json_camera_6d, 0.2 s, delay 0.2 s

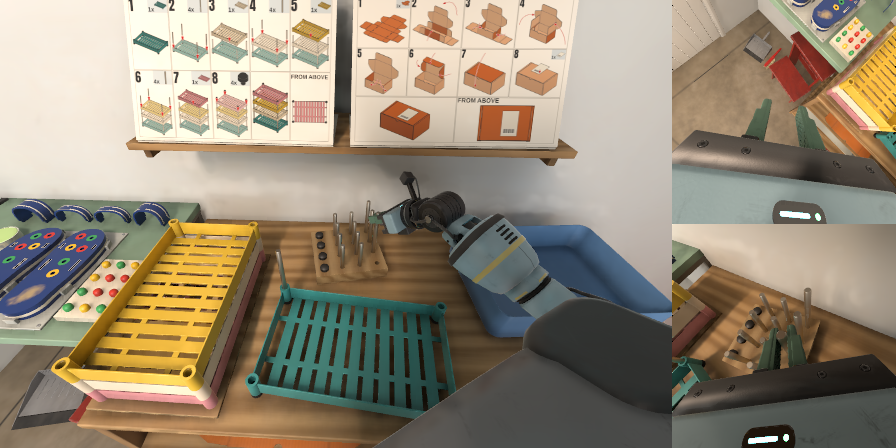R 107 -17 751, -53 4 85, 77 -41 50, 11. L -569 263 149, -31 27 91, 85 -34 40, 35. Base. Head -27 40. Camera 631, 0 -77 -64
{"right": {"position": [0.107, -0.017, 0.751], "rotation": [-0.368, -0.912, -0.182, 0.766, -0.408, 0.496], "gripper": 0.011}, "left": {"position": [-0.569, 0.263, 0.149], "rotation": [-0.416, -0.900, 0.128, 0.853, -0.338, 0.397], "gripper": 0.035}, "base": [0.000, 0.000, 0.000], "head": [-0.471, 0.699]}

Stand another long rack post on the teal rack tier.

{"right": {"position": [0.091, 0.001, 0.696], "rotation": [-0.433, -0.879, -0.200, 0.685, -0.465, 0.561], "gripper": 0.000}, "left": {"position": [-0.569, 0.263, 0.149], "rotation": [-0.416, -0.900, 0.128, 0.853, -0.338, 0.397], "gripper": 0.035}, "base": [0.000, 0.000, 0.000], "head": [-0.469, 0.701]}
